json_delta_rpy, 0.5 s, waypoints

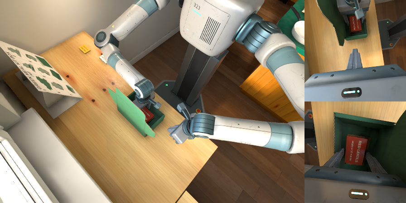R 506 -1 37, 0 0 -100, 100 -2 0, 89. L 532 203 201, -1 -34 -94, -100 3 0, 0. Base. Camera 832 271 983, -39 -26 -88, -68 73 9

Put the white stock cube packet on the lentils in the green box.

{"right": {"position": {"x": -6.8, "y": -66.4, "z": 78.8}, "rotation": {"roll": 0.0, "pitch": -0.1, "yaw": 0.0}}, "left": {"position": {"x": 0.0, "y": 0.2, "z": 0.1}, "rotation": {"roll": 0.1, "pitch": 0.0, "yaw": 0.0}}, "base": {"forward": -0.1, "left": 0.0, "turn_left": 0.0}}
